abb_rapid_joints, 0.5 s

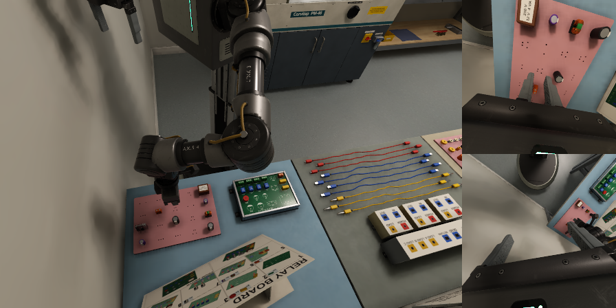R joints 161 -12 -126 107 -15 52 -157, 356 61 513, 0 0 -100, -34 94 0, 110. L joints 67 50 -92 101 -74 -18 110, 452 354 88, 0 0 -100, 47 88 0, 22. Torso joints 921. Camera 560 717 813, -43 -42 -80, -74 67 5
T_ROB_R: MoveAbsJ [160.7,-12.0,-125.7,106.5,-14.5,51.7,-156.7], vmax, fine, tool0;
T_ROB_R: g_MoveTo 110.0;
T_ROB_L: MoveAbsJ [67.2,49.9,-91.6,100.9,-73.8,-17.6,110.5], vmax, fine, tool0;
T_ROB_L: g_MoveTo 21.7;
Set_torso [920.9];

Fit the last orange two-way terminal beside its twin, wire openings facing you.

T_ROB_R: MoveAbsJ [160.7,-12.0,-125.6,106.5,-14.5,51.8,-156.6], vmax, fine, tool0;
T_ROB_L: MoveAbsJ [68.3,40.4,-93.2,84.9,-71.0,-14.8,104.3], vmax, fine, tool0;
